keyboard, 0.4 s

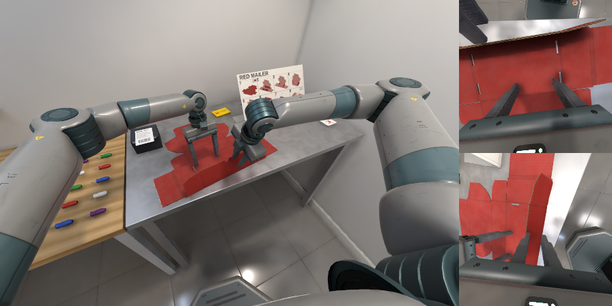R 33 456 428, -18 94 29, 50 34 -80, 30. L -103 514 495, 9 99 -14, -85 0 -53, 91. Base. Camera 531, 0 70 72, 100 0 0

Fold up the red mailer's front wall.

R> d12 r21 s14 k3 l2 z62
